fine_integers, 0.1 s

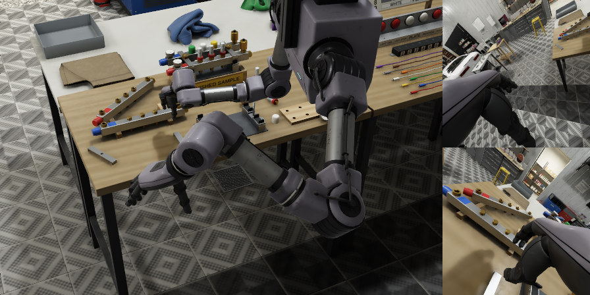R 409 -468 109, 2 -5 -100, 30 -95 5, 54, tips 15 12 124, 24 81 125, 5 81 125, -11 40 66, -27 38 59. L 480 400 458, 0 0 -100, -82 57 0, 96, tips 15 12 123, 26 -105 124, 5 -106 125, -16 -106 122, -40 -102 103. Base. Camera 499 1349 1335, -12 -78 -61, -99 16 -1
40889,-46774,10930,30557,4778,165,5399,1479,1232,12401,2360,8111,12517,500,8150,12463,-1129,3990,6585,-2709,3779,5919,48000,39975,45794,14506,-27840,24,9600,1504,1201,12308,2592,-10544,12443,500,-10620,12530,-1612,-10634,12168,-3973,-10203,10318,0,0,0

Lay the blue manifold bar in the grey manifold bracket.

45705,-49534,10486,30654,4652,106,5427,1488,1269,12400,2362,8079,12518,500,8083,12460,-1153,4000,6527,-2739,3783,5869,48009,39986,45806,14502,-27836,31,9600,1500,1195,12310,2592,-10540,12445,500,-10616,12531,-1612,-10633,12168,-3972,-10201,10319,1,0,0
